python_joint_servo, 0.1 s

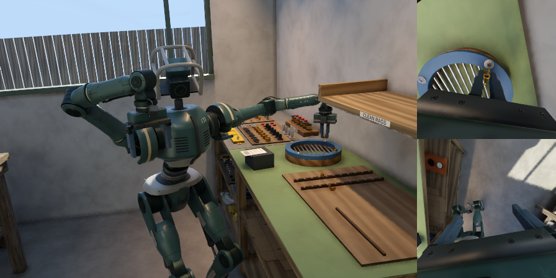R joints -14 133 38 94 -47 101 -152, 383 -323 315, 0 0 -100, 0 -100 0, 110. L joints 67 95 -58 54 -93 98 72, 254 751 92, 0 0 -100, 92 40 0, 15. Torso joints 319. Base. Camera 1287 -749 623, -78 56 -28, 59 80 -7
right.servo_j([-0.249, 2.315, 0.657, 1.644, -0.816, 1.762, -2.645])
right.gripper.move(0.110)
left.servo_j([1.165, 1.665, -1.016, 0.938, -1.627, 1.711, 1.258])
left.gripper.move(0.015)
torso.move(0.319)
base.move(0.000, 0.000, 0.000)

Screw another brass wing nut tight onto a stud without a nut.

left.servo_j([1.162, 1.667, -1.020, 0.938, -1.623, 1.700, 1.270])
left.gripper.move(0.000)
